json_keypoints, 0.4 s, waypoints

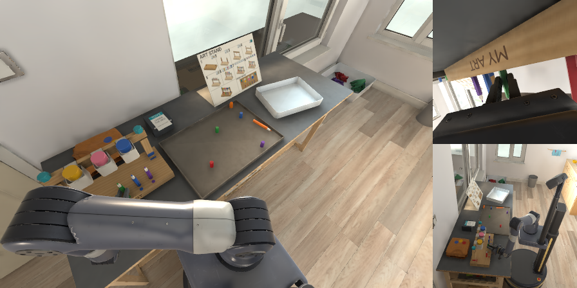R 445 281 71, 89 -37 -26, 38 92 0, 16. Base. Camera 4 117 784, 51 -31 -80, -52 -86 0
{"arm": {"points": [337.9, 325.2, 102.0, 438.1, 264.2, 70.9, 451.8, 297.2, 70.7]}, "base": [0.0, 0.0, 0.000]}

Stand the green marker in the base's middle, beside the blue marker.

{"arm": {"points": [337.8, 324.9, 101.3, 436.0, 259.3, 70.1, 453.5, 301.4, 70.0]}, "base": [0.1, -0.2, 0.000]}
